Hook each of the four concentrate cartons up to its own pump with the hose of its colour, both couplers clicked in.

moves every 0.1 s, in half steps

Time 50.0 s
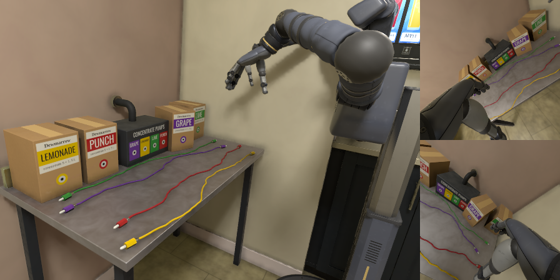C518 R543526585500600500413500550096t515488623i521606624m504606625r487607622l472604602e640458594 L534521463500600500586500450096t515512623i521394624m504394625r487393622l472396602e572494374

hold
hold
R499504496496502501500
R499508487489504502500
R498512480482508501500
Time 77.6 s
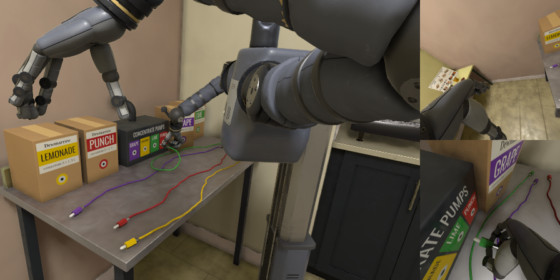C518 R452615562448585493550537578004t518533606i518559608m506545563r490542556l478542551e526519561 L457521338500600500600500507096t515512623i521394624m504394625r487393622l472396602e538494286

hold
hold
hold
hold
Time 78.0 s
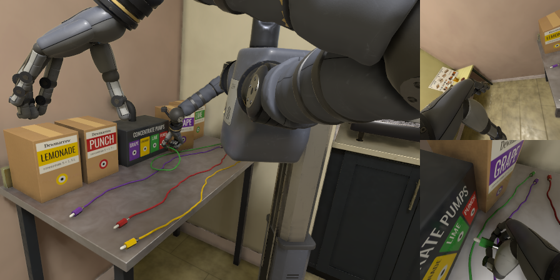C518 R452615562448585493550537578004t518533606i518559608m506545563r490542556l478542551e526519561 L457521338500600500600500507096t515512623i521394624m504394625r487393622l472396602e538494286

hold
hold
hold
hold
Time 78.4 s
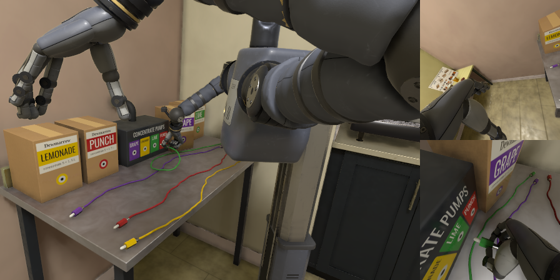C518 R452615562448585493550537578004t518533606i518559608m506545563r490542556l478542551e526519561 L457521338500600500600500507096t515512623i521394624m504394625r487393622l472396602e538494286

hold
hold
hold
hold
R488504504493500505500
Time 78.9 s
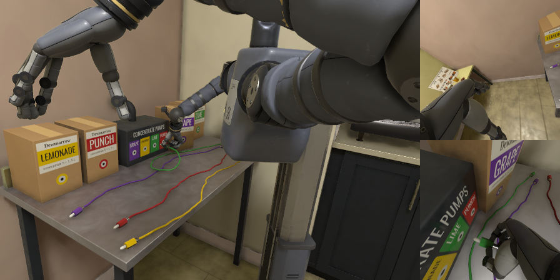C518 R452615562448585493550537578004t518533606i518559608m506545563r490542556l478542551e526519561 L457521338500600500600500507096t515512623i521394624m504394625r487393622l472396602e538494286

R477510509485500510500
R471510512486500512500e486492502
R473508512489498510500e482488503
R477504509493498505500
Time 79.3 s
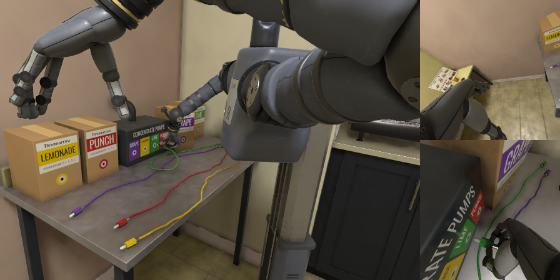C518 R446617564441580485546548575004t518533606i518559608m506545563r490542556l478542551e524518561 L457521338500600500600500507096t515512623i521394624m504394625r487393622l472396602e538494286

R479500509
R483498509
R485500508
R483498509
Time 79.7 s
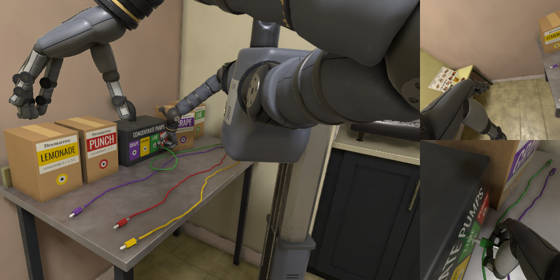C518 R443617565441579483546550574004t517534606i518560608m506545563r490542556l478542551e521518561 L457521338500600500600500507096t515512623i521394624m504394625r487393622l472396602e538494286

R477498509
Rt505521487i505477484r500501500
hold
R486496500500500500500t506522486
